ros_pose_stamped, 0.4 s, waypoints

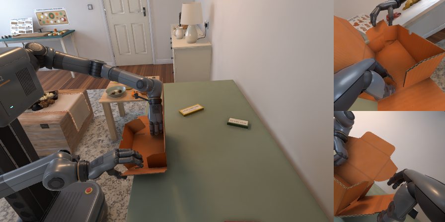R 610 -239 884, 68 23 -70, 66 23 72, 74, tips 16 1 123, 28 91 125, 6 92 124, -17 91 121. L 647 57 802, -8 -1 -100, -22 98 1, 0, tips 17 -37 123, 24 -52 125, 6 -50 125, -13 -48 121. Base. Camera 792 -711 1406, -8 84 -53, 100 6 -6
right_pose: {position: {x: 0.6105, y: -0.2392, z: 0.8839}, orientation: {x: 0.534, y: 0.750, z: 0.316, w: 0.227}}
right_gripper: {position: 0.0742}
right_thumb: {thumb_x: 0.0165, thumb_y: 0.0007, thumb_z: 0.1232}
right_index: {index_x: 0.0276, index_y: 0.0910, index_z: 0.1249}
right_middle: {middle_x: 0.0056, middle_y: 0.0916, middle_z: 0.1244}
right_ring: {ring_x: -0.0165, ring_y: 0.0910, ring_z: 0.1209}
left_pose: {position: {x: 0.6473, y: 0.0566, z: 0.8017}, orientation: {x: 0.111, y: -0.993, z: 0.002, w: 0.038}}
left_gripper: {position: 0.0000}
left_thumb: {thumb_x: 0.0173, thumb_y: -0.0372, thumb_z: 0.1234}
left_index: {index_x: 0.0239, index_y: -0.0516, index_z: 0.1247}
left_middle: {middle_x: 0.0056, middle_y: -0.0505, middle_z: 0.1246}
left_ring: {ring_x: -0.0126, ring_y: -0.0478, ring_z: 0.1211}
base: {forward: 0.0000, left: 0.0000, turn_left: 0.000}

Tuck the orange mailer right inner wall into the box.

right_pose: {position: {x: 0.6080, y: -0.1610, z: 0.9247}, orientation: {x: 0.489, y: 0.781, z: 0.330, w: 0.204}}
right_gripper: {position: 0.0721}
right_thumb: {thumb_x: 0.0165, thumb_y: 0.0027, thumb_z: 0.1242}
right_index: {index_x: 0.0276, index_y: 0.0909, index_z: 0.1248}
right_middle: {middle_x: 0.0056, middle_y: 0.0920, middle_z: 0.1244}
right_ring: {ring_x: -0.0167, ring_y: 0.0912, ring_z: 0.1209}
left_pose: {position: {x: 0.6467, y: 0.0566, z: 0.7922}, orientation: {x: 0.109, y: -0.993, z: -0.001, w: 0.046}}
left_thumb: {thumb_x: 0.0203, thumb_y: -0.0597, thumb_z: 0.1144}
left_index: {index_x: 0.0229, index_y: -0.0351, index_z: 0.1169}
left_middle: {middle_x: 0.0056, middle_y: -0.0474, middle_z: 0.1231}
left_ring: {ring_x: -0.0127, ring_y: -0.0456, ring_z: 0.1201}
base: {forward: -0.0001, left: 0.0000, turn_left: 0.000}
